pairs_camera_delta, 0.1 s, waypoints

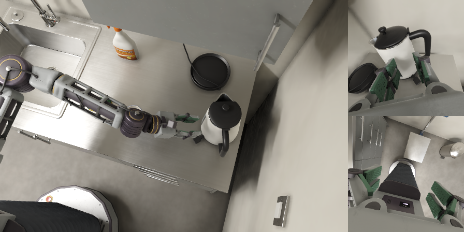R -390 466 618, 5 32 95, -29 91 -29, 112. L 70 39 986, 88 7 47, 10 94 -33, 44. Camera 2035, -5 -32 -95

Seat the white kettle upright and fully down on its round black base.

R: position x=+0 y=+0 z=+0 rotation rx=+0.1 ry=+0.1 rz=+0.0 | L: position x=+29 y=+57 z=-18 rotation rx=-0.2 ry=+1.9 rz=+4.3 grip=+3
